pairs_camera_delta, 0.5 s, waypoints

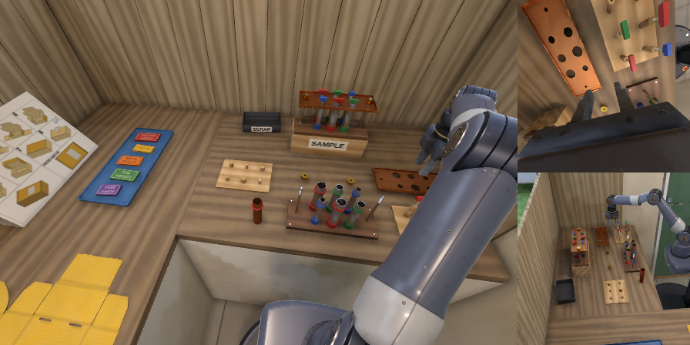R 515 -19 712, -1 67 74, -20 72 -66, 40. Base. Camera 702, 0 -67 -74

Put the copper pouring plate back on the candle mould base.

position x=+56 y=+39 z=+79 rotation rx=+0.2 ry=-1.6 rz=-2.5 | base forward=+0 left=+0 turn_left=+0.0
